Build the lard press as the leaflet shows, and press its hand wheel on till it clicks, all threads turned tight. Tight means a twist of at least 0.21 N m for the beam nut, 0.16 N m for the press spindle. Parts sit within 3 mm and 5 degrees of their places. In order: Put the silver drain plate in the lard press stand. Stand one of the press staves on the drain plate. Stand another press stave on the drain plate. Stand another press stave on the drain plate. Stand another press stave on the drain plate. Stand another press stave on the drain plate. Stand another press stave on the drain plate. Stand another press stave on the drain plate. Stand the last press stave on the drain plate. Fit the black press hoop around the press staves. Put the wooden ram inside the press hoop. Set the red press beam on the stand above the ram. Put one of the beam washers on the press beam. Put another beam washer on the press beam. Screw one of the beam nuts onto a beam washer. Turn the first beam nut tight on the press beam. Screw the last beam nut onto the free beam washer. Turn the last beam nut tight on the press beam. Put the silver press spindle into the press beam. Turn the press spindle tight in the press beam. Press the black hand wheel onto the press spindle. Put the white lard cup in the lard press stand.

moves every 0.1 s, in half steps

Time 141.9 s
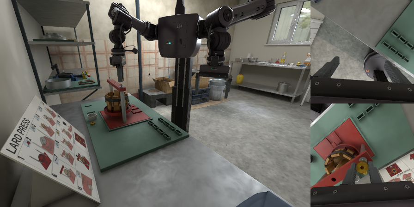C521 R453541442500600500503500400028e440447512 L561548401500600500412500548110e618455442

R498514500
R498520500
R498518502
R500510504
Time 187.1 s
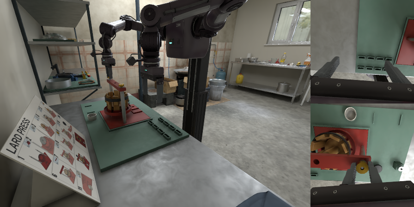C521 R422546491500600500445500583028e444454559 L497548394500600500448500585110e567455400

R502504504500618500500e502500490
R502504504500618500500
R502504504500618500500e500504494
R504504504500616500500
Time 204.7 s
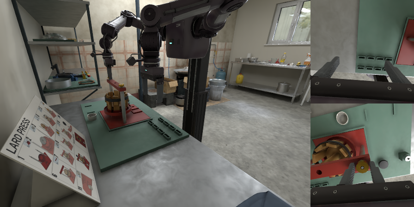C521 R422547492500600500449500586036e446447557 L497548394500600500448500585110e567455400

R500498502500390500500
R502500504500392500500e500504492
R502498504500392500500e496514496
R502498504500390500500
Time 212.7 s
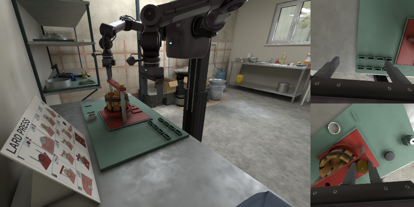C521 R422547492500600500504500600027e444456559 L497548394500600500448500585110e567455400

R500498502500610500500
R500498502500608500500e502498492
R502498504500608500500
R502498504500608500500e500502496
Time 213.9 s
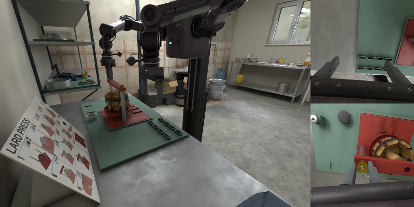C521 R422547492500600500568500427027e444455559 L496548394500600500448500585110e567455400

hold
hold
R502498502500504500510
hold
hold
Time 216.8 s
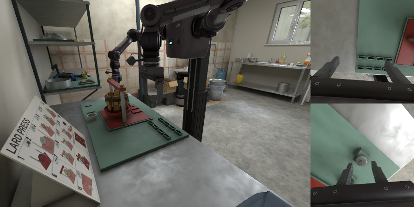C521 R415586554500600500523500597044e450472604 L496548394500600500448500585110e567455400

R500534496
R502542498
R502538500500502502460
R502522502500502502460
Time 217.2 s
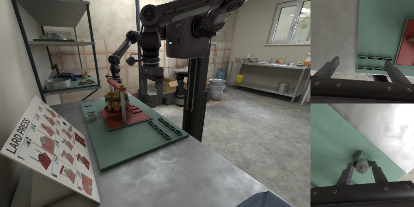C521 R415595553500600500523500597044e448476600 L496548394500600500448500585110e567455400

R502504502498500500460
R502498500498500500461
R502496500500500500500
hold
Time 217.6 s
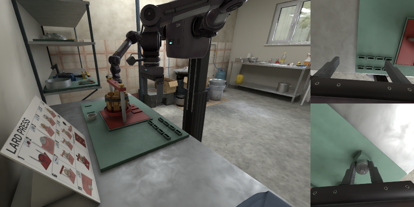C521 R415596554500600500523500597031e448477600 L496548394500600500448500585110e567455400

R500494500
R502478500
R502458502
R504450502
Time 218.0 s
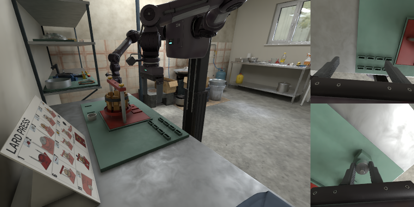C521 R415590554500600500523500597031e449475602 L496548394500600500448500585110e567455400

R504446500
R504432496500496500500
R504416490500490500500
R509402472500470500500
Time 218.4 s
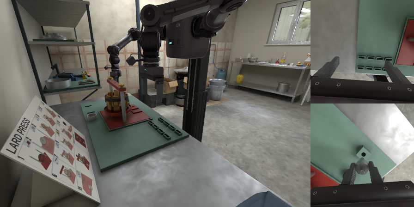C521 R415574552500600499517501599031e452470607 L496548394500600500448500585110e567455400

R516396451500448500500
R521400431502430500500
R524410417502416500500e475454443
R524422409500406500500e475452433
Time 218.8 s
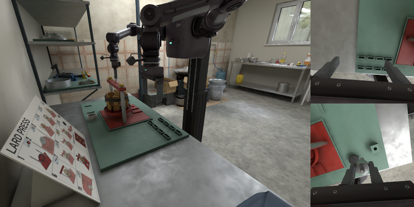C521 R420553536500600500460500592031e449461601 L496548394500600500448500585110e567455400

R526430405500400500500e477458425
R528438403500398500500e482446415
R528446403500400500500e490440408
R526452405500400500500e494454408
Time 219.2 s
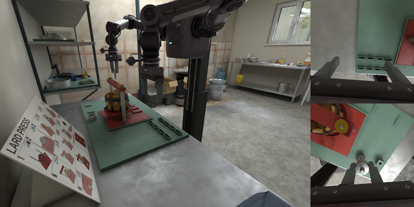C521 R425540514500600500407500537031e446449584 L496548394500600500448500585110e567455400

R528458407500400500500e500462410
R528464407498400500500
R526468405498398500500
R526474405500398500500
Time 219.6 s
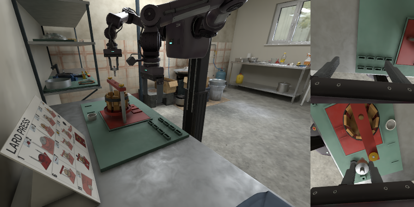C521 R431532492500600500408500460031e447442565 L496548394500600500448500585110e567455400

R526480405500398500500
R526488407500400500500
R524496411498404500500
R519514431498424500500
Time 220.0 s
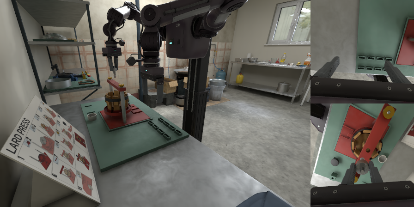C521 R437531471500600500459500409031e454438544 L497548394500600500448500585110e567455400

R514526455498446500500
R507518480498472500500
R502504498500492500500
R500498506
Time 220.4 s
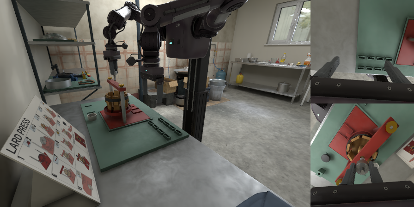C521 R438535466500600500477500403031e457440537 L496548394500600500448500585110e567455400

hold
hold
hold
R500508502
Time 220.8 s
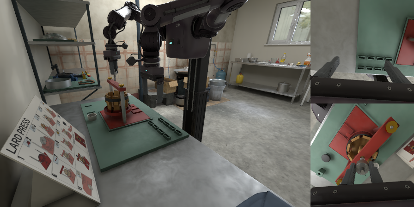C521 R438535466500600500477500403031e457440537 L497548394500600500448500585110e567455400

R500516502
R500518502
R500518502
hold
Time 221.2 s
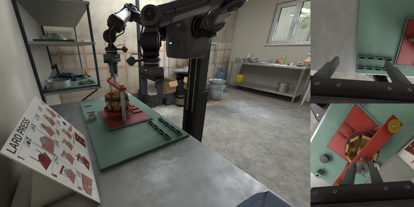C521 R438540466500600500477500403031e456442535 L496548394500600500448500585110e567455400

R502502504
hold
hold
R500506504
R500516504
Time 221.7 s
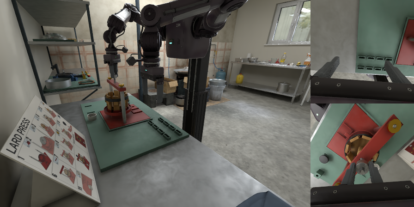C521 R438540466500600500477500403031e456443535 L497548394500600500448500585110e567455400

R502520504
R502518504
hold
R500502502498508500500
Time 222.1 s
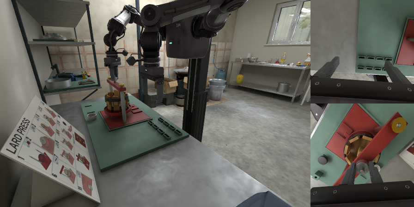C521 R438544466500600500477500403031e455445535 L497548394500600500448500585110e567455400

R500502502498550500500
R500502502500594500500
R500502502500612500500
R500502500500616500500
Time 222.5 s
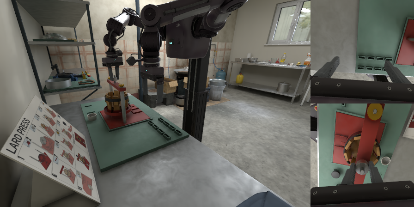C521 R438544466500600500426500432031e453449536 L497548394500600500448500585110e567455400

R500502502500618500500
R500502502500618500500e496520496
R500502502500618500500e502504494
R500502502500618500500e504504490
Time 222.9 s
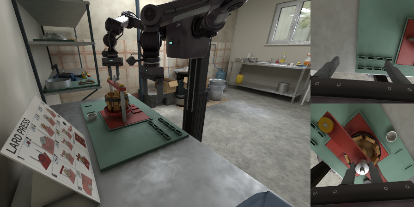C521 R438544466500600500400500504031e451453537 L497548394500600500448500585110e567455400

R500502502500618500500e502506494
R500502502500618500500e502506492
R500502502500618500500e502508492
R500502502500618500500e502506494
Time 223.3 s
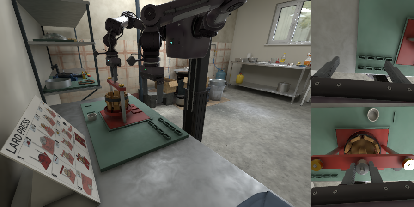C521 R438544466500600500451500587031e451453537 L497548394500600500448500585110e567455400

R500502502500616500500e504502492
R500502502500618500500e504504490
R500502502500618500500e502506494
R500502504500618500500e502504494
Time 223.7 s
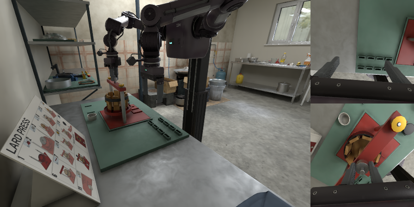C521 R438544466500600500537500593031e451453537 L497548394500600500448500585110e567455400

R500502504500618500500e502506492
R500502504500618500500e502506494
R500502502500618500500e504504492
R500502502500618500500e504502492
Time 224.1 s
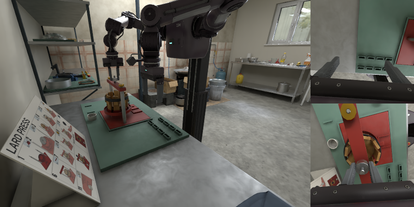C521 R438544466500600500592500540031e451453537 L497548394500600500448500585110e567455400

R500502502500618500500e502506494
R502502502500618500500e502504496
R502502502498618500500e500508496
R502502502498610500500e502506492
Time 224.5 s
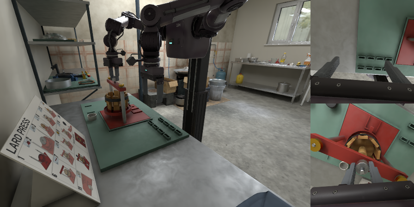C521 R438545466500600500582500443031e451454537 L497548394500600500448500585110e567455400

R502502502500568500500
hold
hold
hold
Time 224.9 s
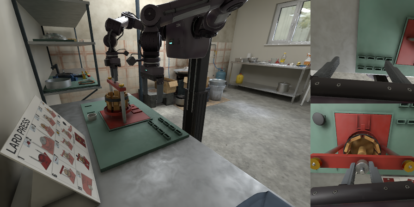C521 R438545466500600500562500422031e451454537 L497548394500600500448500585110e567455400

R500502502498500500510
R500502502498500500507
hold
hold
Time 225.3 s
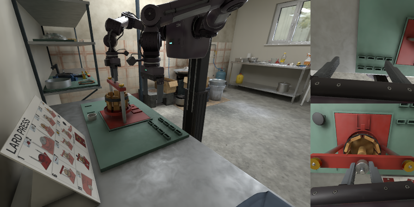C521 R438545466500600500562500422034e451454537 L497548394500600500448500585110e567455400

hold
R502500504
R502498506500474500500
R502498506500426500500e511482485
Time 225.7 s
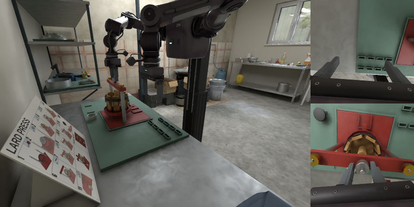C521 R438545466500600500574500433038e451454537 L496548394500600500448500585110e567455400

R502498504500394500500
R500496504500386500500
R500498504500384500500e517472485
R500498502500384500500
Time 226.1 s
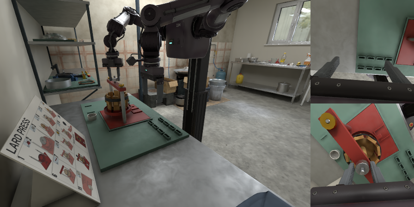C521 R438545466500600500600500503038e454447535 L497548394500600500448500585110e567455400

R500498502498384500500
R502498504498384500500
R500498506500384500500e510492490
R500498504500384502500e504504490
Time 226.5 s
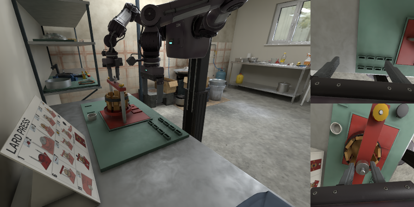C521 R437545466500600500551500586038e457442534 L497548394500600500448500585110e567455400

R502498502500384500500e500510494
R502498502500384500500e502506494
R500498504500384500500e502504494
R502498504500384500500e502504494
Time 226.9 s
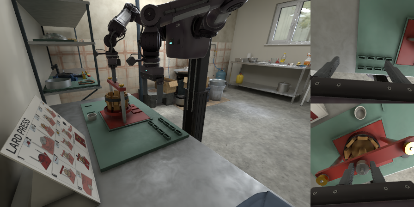C521 R437545466500600500464500593038e457442534 L496548394500600500448500585110e567455400

R502498504500384500500e502504494
R502498502500384500500e502504494
R500498502498384500500e502504494
R500498504500384500500e502504494
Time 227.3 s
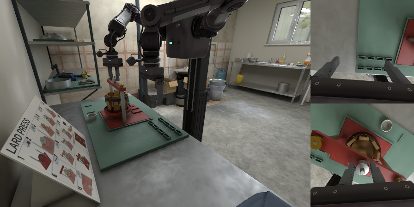C521 R437545466500600500405500530038e457442534 L497548394500600500448500585110e567455400

R500498504500384500500e502504494
R502498504500384500500e502504494
R502498504500384500500e502504494
R502498504500384500500e502504494
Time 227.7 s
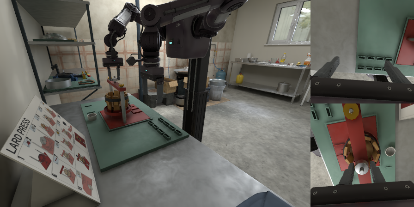C521 R438544466500600500417500445038e457442534 L497548394500600500448500585110e567455400

R502498504500384500500e502506494
R500498504500384500500
R500498504500410500462
R502498504500458500500
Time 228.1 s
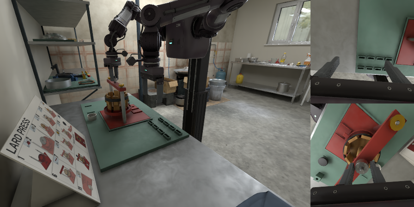C521 R438544466500600500476500403038e459440533 L497548394500600500448500585110e567455400

hold
R500500504500500500500
hold
hold
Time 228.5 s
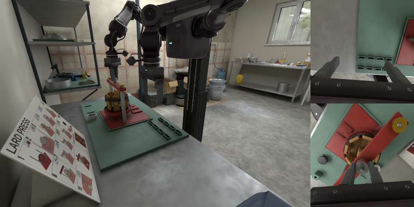C521 R438544466500600500477500403031e459439533 L497548394500600500448500585110e567455400

hold
hold
R500500502498526500500
R500500502498574500500
R500500502498606500500
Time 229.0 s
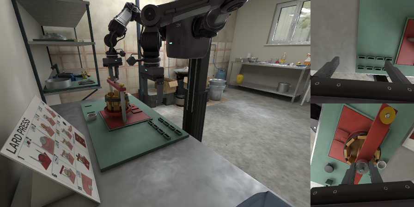C521 R438544466500600500443500418031e457441534 L497548394500600500448500585110e567455400

R500500502498616500500
R500500502498618500500
R500500502498618500500
R500500502498616500500
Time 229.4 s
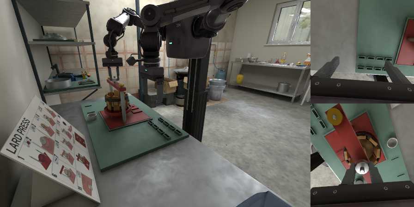C521 R438545466500600500400500494031e453448536 L497548394500600500448500585110e567455400

R500500502500616500500
R500500502500616500500e494526496
R500500502500618502500e498516496
R500500502500616502500e502504496
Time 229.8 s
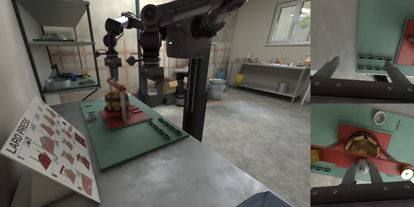C521 R438545466500600500433500574031e451454537 L497548394500600500448500585110e567455400

R500500502500616500500e506498490
R500500502500616500500
R500500502500616502500e502508492
R500500502500616500500e506496490
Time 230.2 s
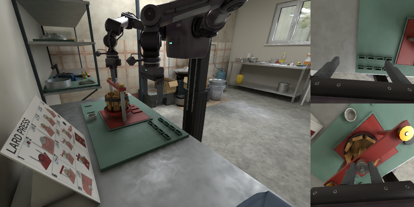C521 R438545466500600500516500599031e451454537 L497548394500600500448500585110e567455400

R500500502500616500500e504502492
R500500502500616500500e504504490
R500500502500616500500e505500488
R500500502500616500500e504502490
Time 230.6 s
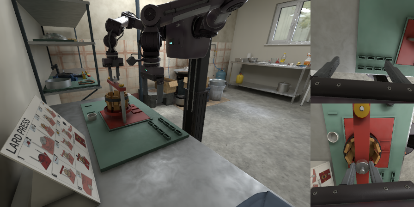C521 R438545466500600500587500550031e451453537 L497548394500600500448500585110e567455400

R500500502500616500500e504504490
R500500502500618500500e504502492
R500500502500616500500e502506494
R500500502500616500500e502506494
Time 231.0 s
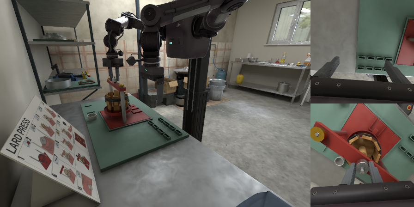C521 R438545466500600500593500463031e451454537 L497548394500600500448500585110e567455400

R500500502500616500500
R500500502500588500500e500516494
R500500502500542500500
hold
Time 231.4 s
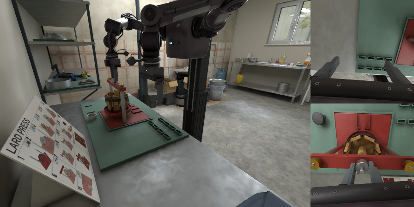C521 R438545466500600500562500421031e450456537 L497548394500600500448500585110e567455400

hold
R500500502500500500510
R500500502500500500507
hold
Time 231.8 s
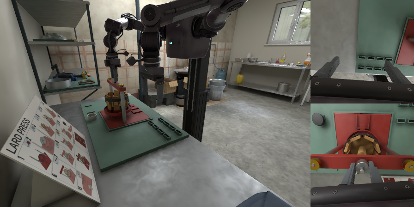C521 R437545466499600500561500421037e450456537 L497548394500600500448500585110e567455400

hold
R504500504500490500500
R504498506500448500500
R502496506500406500500
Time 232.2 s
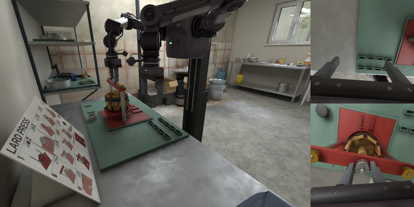C521 R437545466500600500580500441038e451455537 L496548394500600500448500585110e567455400

R502496504500388500500e513474487
R502498502500384500500
R500498502500382500500
R500500504500384500500e517472485
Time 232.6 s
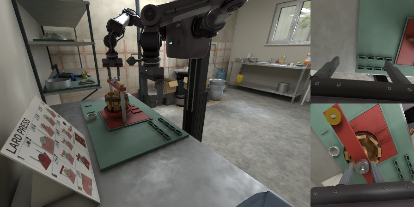C521 R438545466500600500597500525038e453449536 L497548394500600500448500585110e567455400

R502500504500384500500
R502498504500384500500
R502498504500384500500
R500498504500384500500e506498492
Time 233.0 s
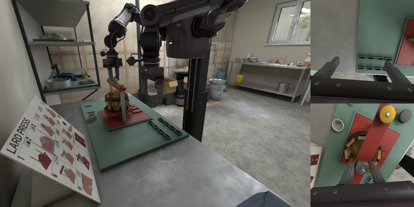C521 R438545466499600500540500592038e457442534 L497548394500600500448500585110e567455400

R500498504500384500500e498510496
R500500504500384500500e498510496
R500498504500384500500e502504494
R502498504500384500500e504500494
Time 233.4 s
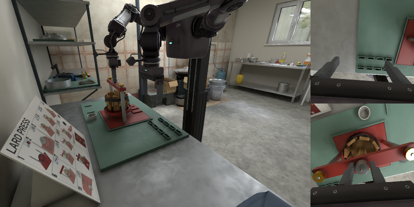C521 R437545466500600500454500589038e457443534 L496548394500600500448500585110e567455400

R502498502500384500500e506500492
R502498502500384500500e502504494
R502498504500384500500e500506496
R500500504500384500500e500506496
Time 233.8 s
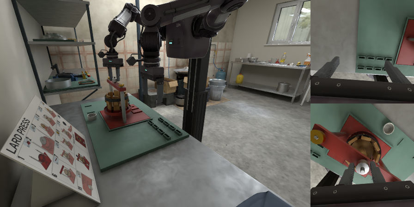C521 R438545466499600500402499519038e457442534 L497548394500600500448500585110e567455400

R500500504500384500500e502504494
R500498504500384500500e502504494
R502498504500384500500e502504494
R502498504500384500500e502504494
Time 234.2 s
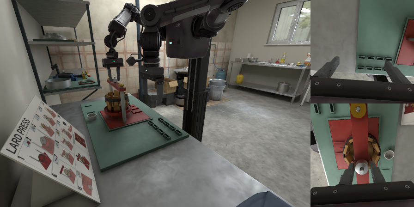C521 R438545466499600500424499436038e457442534 L497548394500600500448500585110e567455400

R502498504500384500500e502506492
R500498504500392500462
R500500504500434500500
R502500504500478500500
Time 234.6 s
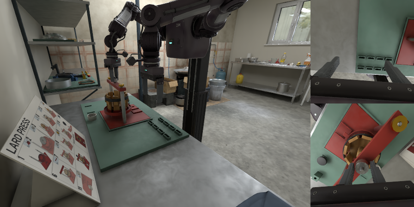C521 R438546466500600500476500403034e458441533 L497548394500600500448500585110e567455400

hold
hold
hold
R500498502500508500500
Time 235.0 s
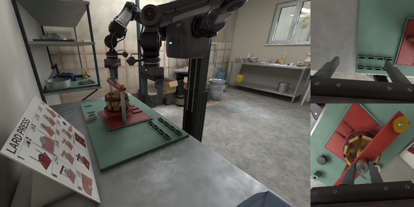C521 R438546466500600500476500403031e458441533 L497548394500600500448500585110e567455400

R500498502500550500500
R502498502500594500500
R500498502500614500500
R500498502498616500500
